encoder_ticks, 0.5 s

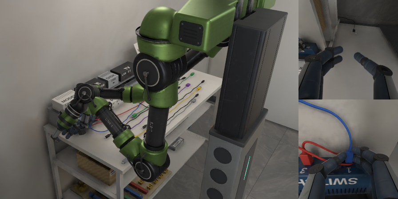R joints -28 34 52 -36 -93 -68, 628 -4 810, 11 7 -99, -14 99 6, 8, tips 0 -11 143, 12 14 146, -12 14 147. L joints -3 -4 129 -41 -99 -95, 490 276 972, 43 -1 -90, 1 100 0, 24, tips 0 21 145, 12 -20 147, -12 -20 147. Torso joints 642. Base. Camera -354 920 1764, 48 -71 -51, -82 -57 3
1734,2439,2636,1634,984,1275,8,0,-11,143,12,14,146,-12,14,147,2017,2007,3513,1578,925,969,24,0,21,145,12,-20,147,-12,-20,147,642,0,0,2048

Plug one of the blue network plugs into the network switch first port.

1732,2432,2651,1631,979,1280,0,0,4,136,12,1,141,-12,-2,141,2018,2007,3513,1578,925,968,24,0,21,145,12,-20,147,-12,-20,147,642,1,0,2048
